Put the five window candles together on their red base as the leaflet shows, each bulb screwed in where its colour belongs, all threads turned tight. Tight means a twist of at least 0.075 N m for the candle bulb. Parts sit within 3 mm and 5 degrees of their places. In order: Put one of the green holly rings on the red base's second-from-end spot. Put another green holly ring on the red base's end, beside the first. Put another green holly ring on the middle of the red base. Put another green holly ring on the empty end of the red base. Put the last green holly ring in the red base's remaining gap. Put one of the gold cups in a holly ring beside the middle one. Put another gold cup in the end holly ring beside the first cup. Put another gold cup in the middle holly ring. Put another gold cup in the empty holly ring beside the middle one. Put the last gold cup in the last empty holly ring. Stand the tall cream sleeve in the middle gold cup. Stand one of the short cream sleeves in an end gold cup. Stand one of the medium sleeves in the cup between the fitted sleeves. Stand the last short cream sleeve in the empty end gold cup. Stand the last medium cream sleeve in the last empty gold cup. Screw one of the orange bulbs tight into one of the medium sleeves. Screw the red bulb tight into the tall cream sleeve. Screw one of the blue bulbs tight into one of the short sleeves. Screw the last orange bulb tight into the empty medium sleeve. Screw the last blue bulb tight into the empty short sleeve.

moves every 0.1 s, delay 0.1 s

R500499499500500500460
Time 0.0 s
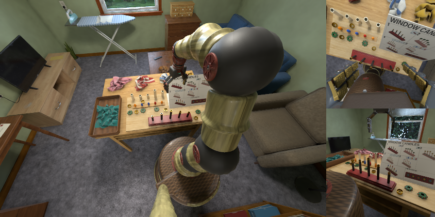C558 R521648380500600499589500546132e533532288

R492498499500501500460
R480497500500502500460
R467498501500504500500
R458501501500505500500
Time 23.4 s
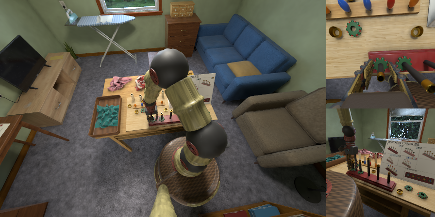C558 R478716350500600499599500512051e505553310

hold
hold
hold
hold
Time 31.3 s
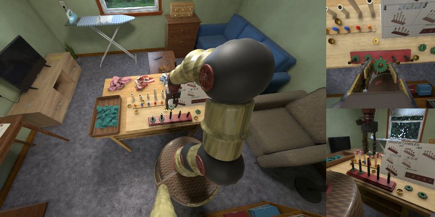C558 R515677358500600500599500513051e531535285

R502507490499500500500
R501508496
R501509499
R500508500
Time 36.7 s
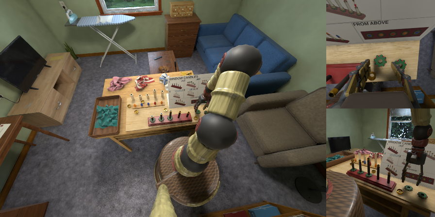C558 R582714375499600499599501513069e560557322

hold
hold
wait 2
R499498499
hold
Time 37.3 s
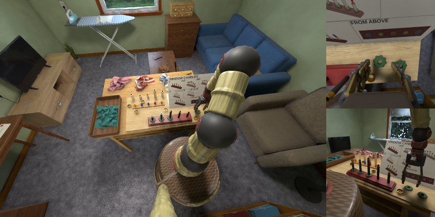C558 R582716375500600499599501513069e561558323

R499498498
hold
hold
hold
R499508499
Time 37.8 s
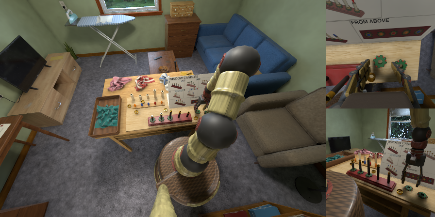C558 R582715375500600499599500513069e560558323

R499517499
R498521498
R499517499
R499509499
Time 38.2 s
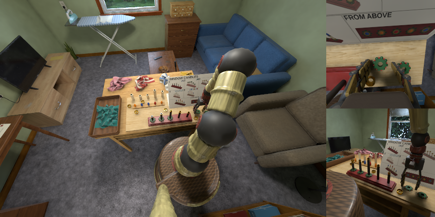C558 R582722375500600499599501513069e562562327

R500502498
hold
R500498498501500500472
hold
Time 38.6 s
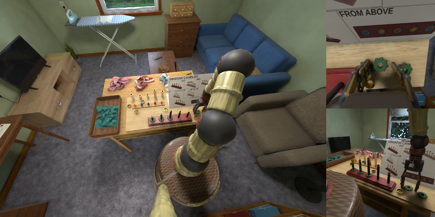C558 R582724375500600499599500513069e562563328

hold
hold
hold
hold
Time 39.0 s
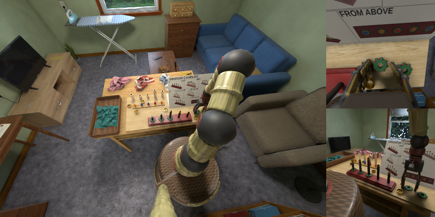C558 R582724375500600500599500513059e562563328

hold
hold
hold
hold
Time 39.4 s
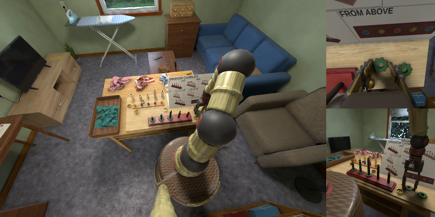C558 R582724375500600500599500513050e562563328

R499487499
R499475499
R495462498
R489456495
